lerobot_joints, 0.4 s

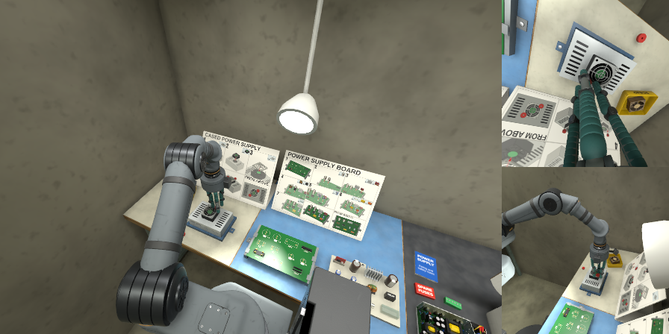R joints -5 75 61 69 -16 58 117, 375 -427 104, 0 0 -100, 38 92 0, 30. Torso joints 858. Base. Camera -25 92 881, 32 -69 -65, -91 -42 0
{"j1.pos": -5.0, "j2.pos": 75.1, "j3.pos": 61.1, "j4.pos": 69.2, "j5.pos": -15.8, "j6.pos": 58.2, "j7.pos": 117.0, "grip.pos": 23, "t1.pos": 857.8, "forward.pos": 0.0, "left.pos": 0.0, "turn_left.pos": 0.0}

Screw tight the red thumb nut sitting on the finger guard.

{"j1.pos": -0.3, "j2.pos": 69.8, "j3.pos": 58.9, "j4.pos": 74.2, "j5.pos": -14.8, "j6.pos": 55.1, "j7.pos": 66.6, "grip.pos": 23, "t1.pos": 857.9, "forward.pos": -0.1, "left.pos": 0.0, "turn_left.pos": 0.0}
